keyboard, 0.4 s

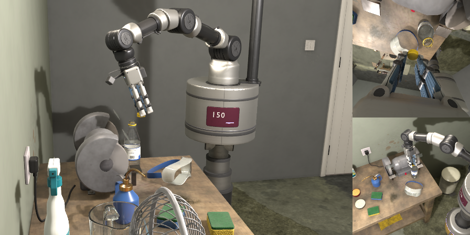R -106 362 1523, 33 94 10, -29 1 96, 29. Camera 622, 1 25 97, 100 -3 0

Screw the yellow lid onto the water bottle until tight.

> a26 f11 w23 q4 x4
